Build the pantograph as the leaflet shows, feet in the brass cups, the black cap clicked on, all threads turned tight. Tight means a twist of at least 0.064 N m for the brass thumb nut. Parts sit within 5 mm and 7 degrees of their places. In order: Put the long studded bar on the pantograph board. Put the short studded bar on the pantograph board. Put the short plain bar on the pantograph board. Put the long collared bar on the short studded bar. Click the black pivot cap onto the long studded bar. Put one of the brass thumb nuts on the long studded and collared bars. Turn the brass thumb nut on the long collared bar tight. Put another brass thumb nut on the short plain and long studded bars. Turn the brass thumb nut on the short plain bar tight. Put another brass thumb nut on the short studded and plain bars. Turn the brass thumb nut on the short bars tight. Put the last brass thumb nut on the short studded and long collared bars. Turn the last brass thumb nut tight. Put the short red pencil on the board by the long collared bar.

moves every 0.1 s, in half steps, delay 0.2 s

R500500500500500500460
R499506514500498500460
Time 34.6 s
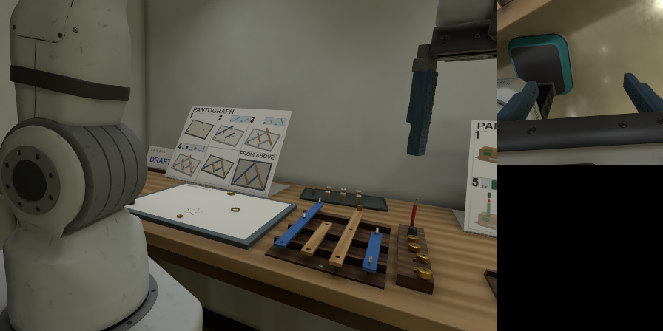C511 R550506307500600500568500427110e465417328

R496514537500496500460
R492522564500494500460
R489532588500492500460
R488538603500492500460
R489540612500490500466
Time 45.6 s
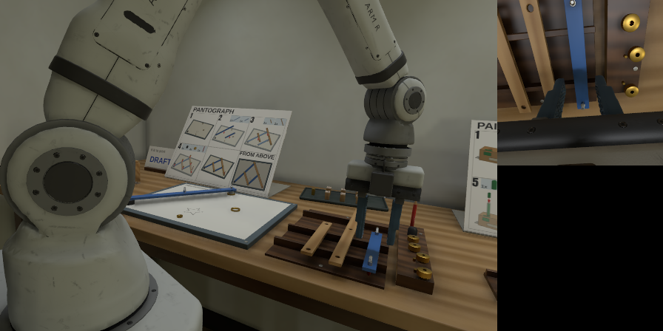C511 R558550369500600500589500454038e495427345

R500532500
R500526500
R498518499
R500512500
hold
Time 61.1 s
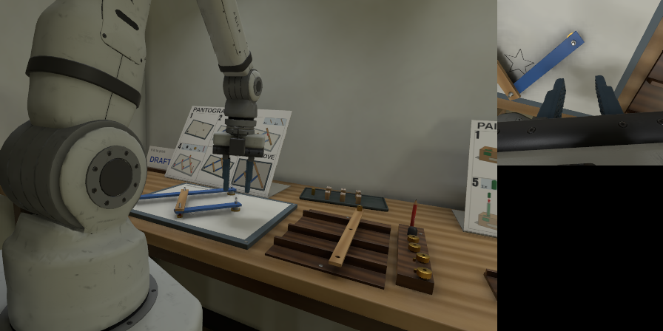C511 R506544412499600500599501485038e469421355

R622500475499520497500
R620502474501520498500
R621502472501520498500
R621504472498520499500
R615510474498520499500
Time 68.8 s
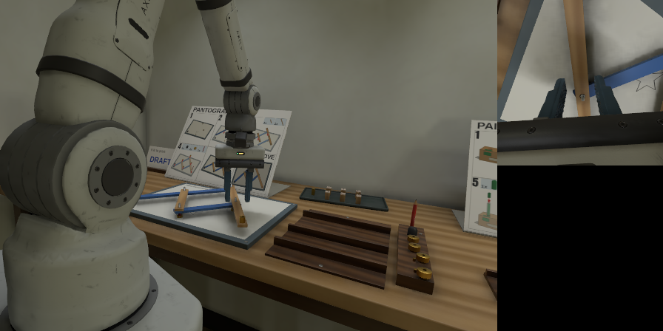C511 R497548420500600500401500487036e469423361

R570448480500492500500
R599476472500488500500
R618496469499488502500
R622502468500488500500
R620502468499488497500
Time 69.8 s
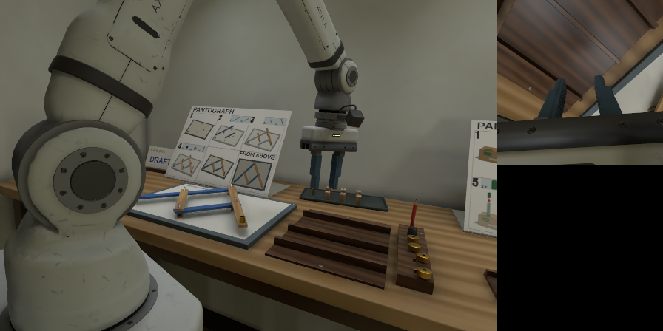C511 R550538405499600501405500467036e490427357

R622502468498488499500
R620502468501488498500
R606516471501488498500
R584540477499490497500
R553556486
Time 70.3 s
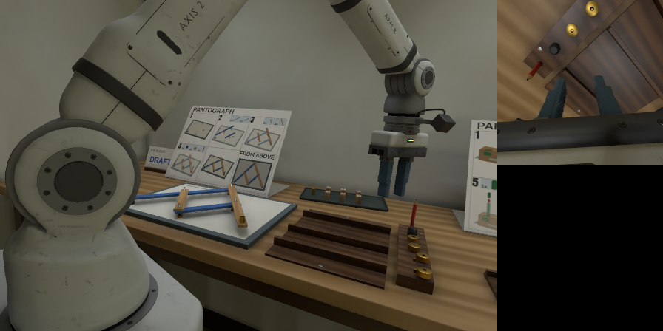C511 R584540396499600500410500456036e509438358

R521556495
R503540499
R498520499
R500504500
hold
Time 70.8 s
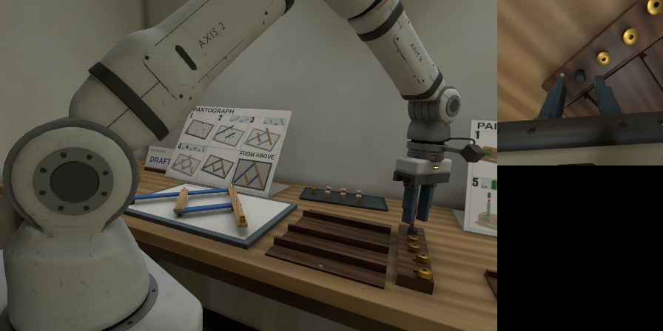C511 R589550394500600500411500455036e517444360

hold
R499512502
R499524502500498500500
R500528500
R500524500
R500516500
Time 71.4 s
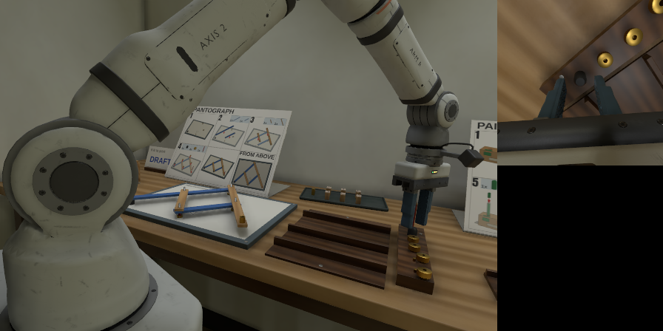C511 R589554395500600500411500454036e519446361

R500510500
hold
hold
hold
R500500500500500500464
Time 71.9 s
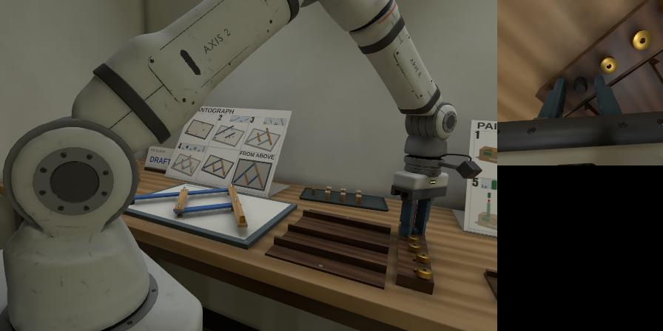C511 R589557395500600500411500454036e519447361

hold
hold
hold
hold
hold
R500492500
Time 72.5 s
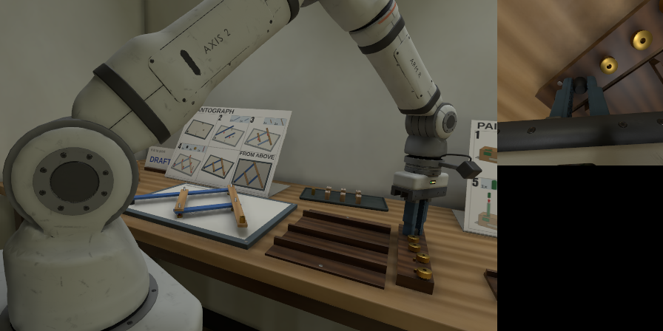C511 R589557395500600500411500454017e519447361

R500482500
R491466501500494500500
R477450504500484500500
R446446511500470500500
R409458518500454500500
R385474524499446502500
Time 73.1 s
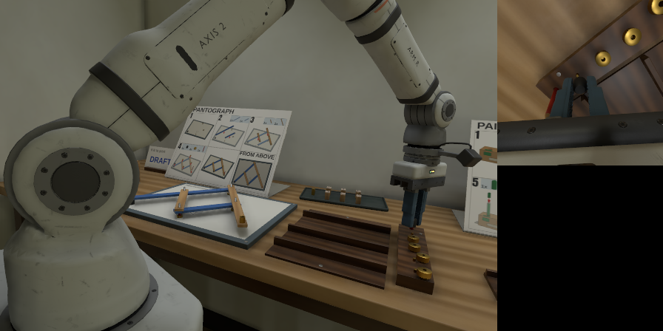C511 R583548396501600500417500444017e512441360

R376488527499444502500
R374498526501444503500
R372500525501446503500
R374498526499446502500
R373500528499446502500
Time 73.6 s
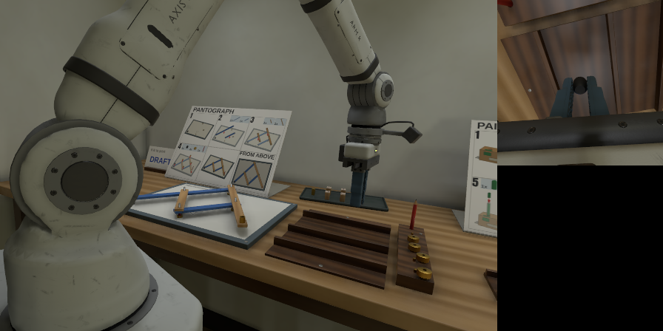C511 R550544403501600500456500410017e492428358

R371500527501446503500
R371500527502446501500
R373500528500446500500
R373500528499446502500
R373500528499446502500
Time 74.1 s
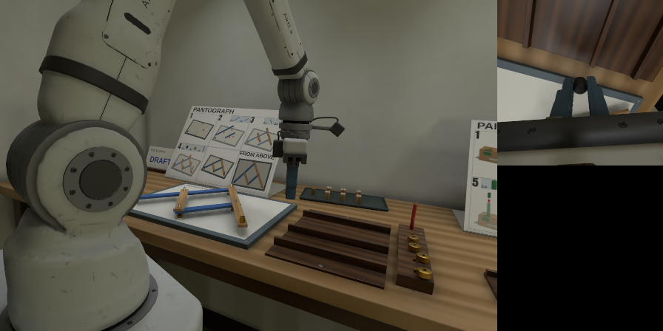C511 R516544410501600500506500400017e474422356

R373500528501446503500
R373500528501446503500
R373500528499446502500
R373500528499446502500
R373500528501446503500
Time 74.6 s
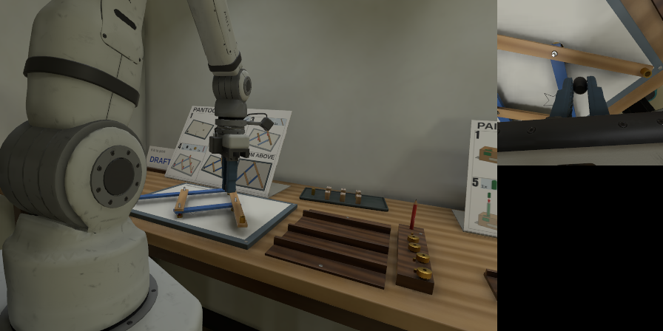C511 R485544416501600500550500413017e462420354

R371498527501446503500
R371498529499446502500
R374500530499448502500
R378502527499448504500
R394502523499454504500
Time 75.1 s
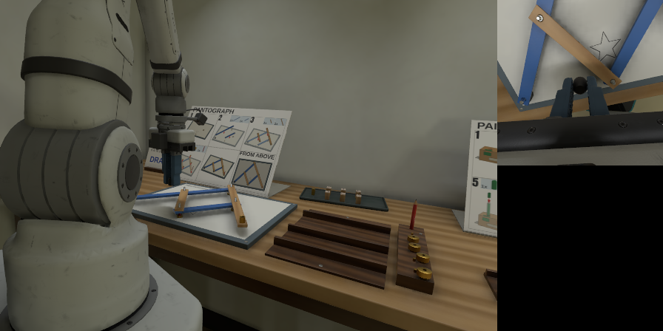C511 R450544423501600500586499449017e452420357

R422504519501466503500
R453506511501480503500
R479504505
R495500502500498500500
hold
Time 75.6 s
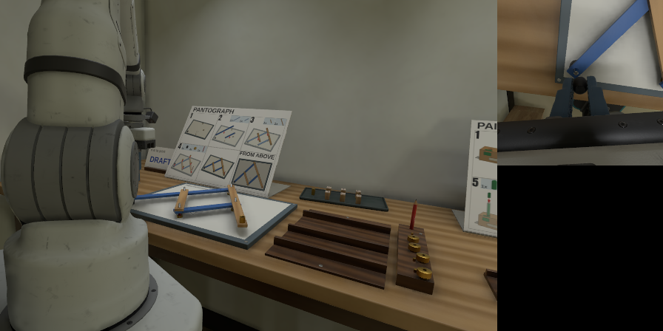C511 R429545427500600500598500479017e446422362

hold
R501512503
R501524503
R499528502
R500526500
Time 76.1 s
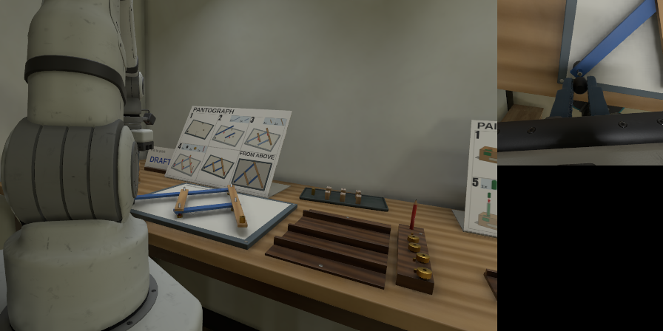C511 R429548428500600500598500479017e446423364

R500524500
R500520500
R500516500
R500514500
R500512500
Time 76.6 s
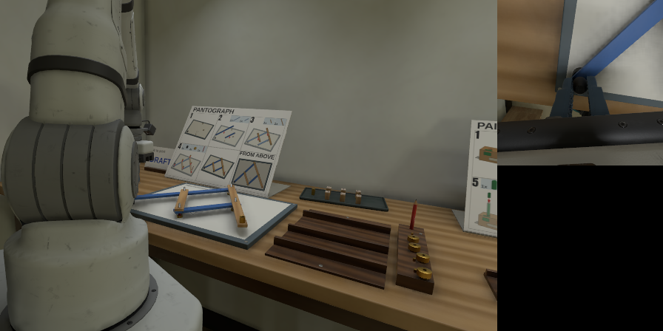C511 R429554428500600500598500479017e444425369

R500512500
hold
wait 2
R500504500
R500498500
hold
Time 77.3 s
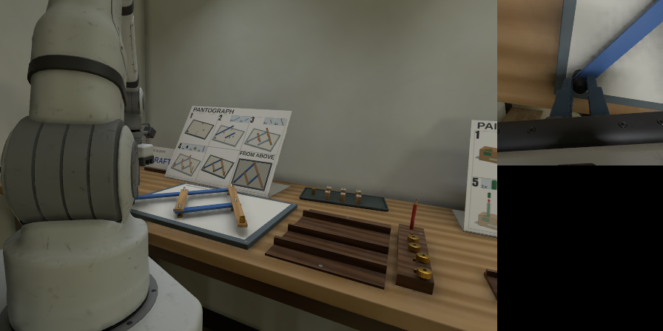C511 R429555428500600500598500479017e444425370

hold
hold
R500498500500500500519
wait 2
R500498500
hold
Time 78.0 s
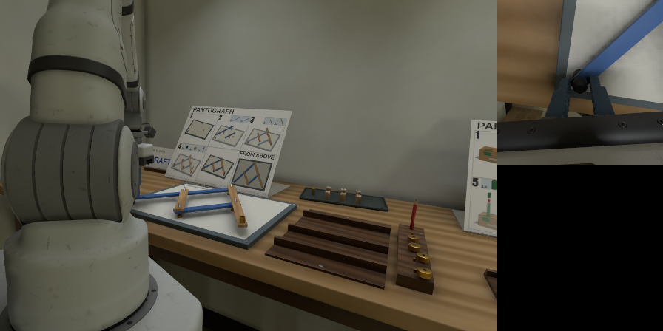C511 R429555428500600500598500479036e444425369

hold
R500494500
R500482500
R510468497
R524456492
R555458485500498500500
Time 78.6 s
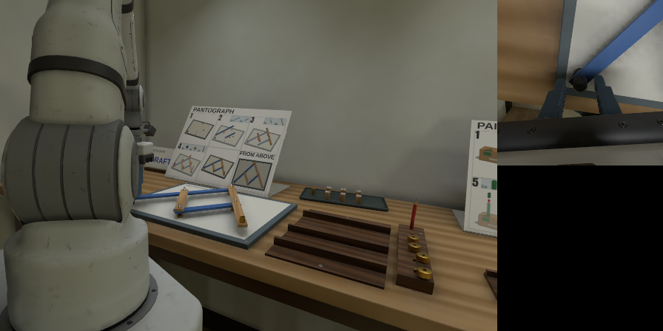C511 R429551428500600500598500479036e445424366

R589472475500494500500
R614488467498494499500
R623496465498494499500
R623500465500494500500
R623500465501494498500
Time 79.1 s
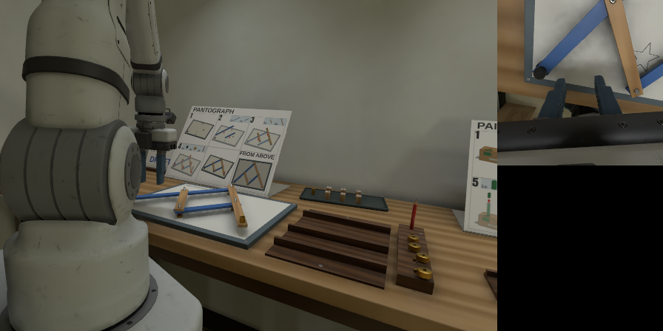C511 R454544421499600500599501483036e455420355

R623500465499494497500
R623500465499494497500
R625500465499494497500
R625500465499494497500
R625502467499494497500
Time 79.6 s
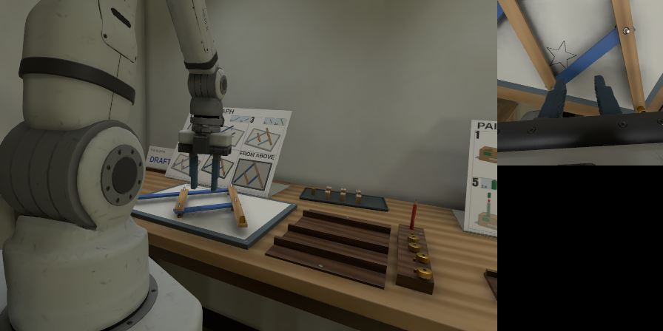C511 R484544413499600500599501488036e463419351

R625502465
R625500465501496498500
R623500465500494500500
R625502465498494499500
R625502465499494497500
